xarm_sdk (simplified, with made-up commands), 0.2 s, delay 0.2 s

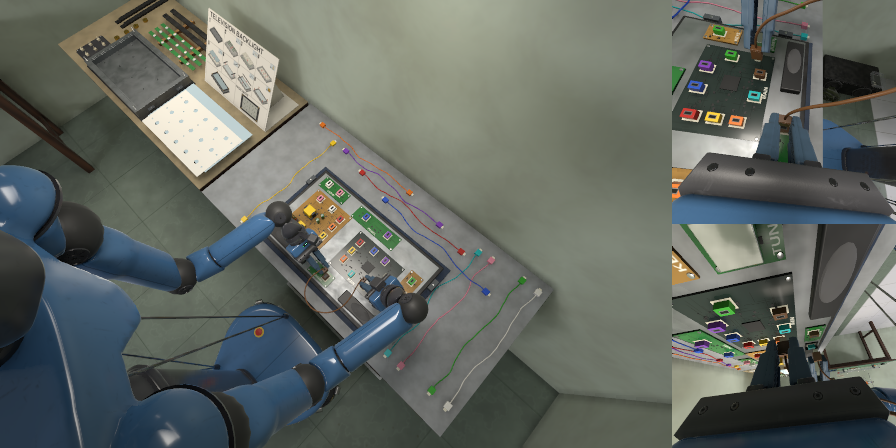R 488 -145 104, -1 67 -74, -100 -1 0, 17. L 426 -11 104, 0 -71 -71, -100 0 0, 17. Base. Camera 284 -302 1155, 24 32 -92, 71 -70 -6
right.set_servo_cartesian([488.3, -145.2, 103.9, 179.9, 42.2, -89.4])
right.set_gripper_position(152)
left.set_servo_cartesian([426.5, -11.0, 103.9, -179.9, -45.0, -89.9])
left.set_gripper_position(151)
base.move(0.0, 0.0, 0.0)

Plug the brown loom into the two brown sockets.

right.set_servo_cartesian([488.5, -148.5, 79.9, 179.9, 41.9, -89.9])
right.set_gripper_position(1)
left.set_servo_cartesian([422.0, -12.6, 81.8, -179.9, -45.0, -89.3])
left.set_gripper_position(0)
base.move(0.1, 0.0, 0.0)
